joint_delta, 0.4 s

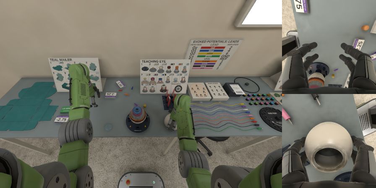R joints 6 -13 53 59 137 123 -21, 485 -236 20, 0 0 -100, -89 46 0, 115, tips 18 -66 147, 18 65 148, -18 65 148, -18 -65 148. L joints 14 7 71 29 128 137 -63, 563 317 170, 0 0 -100, 100 5 0, 62, tips 18 39 146, 18 -39 146, -18 -38 146, -18 39 146. Torso joints 804. Base. Head 0 50. Camera 111 1 786, 64 0 -77, 0 -100 0

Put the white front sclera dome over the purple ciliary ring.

R501499501500500500499479t500509502i500486502m500485502r500515502 L500500500500500500500501i500500500m500500500 B500500500 E499500
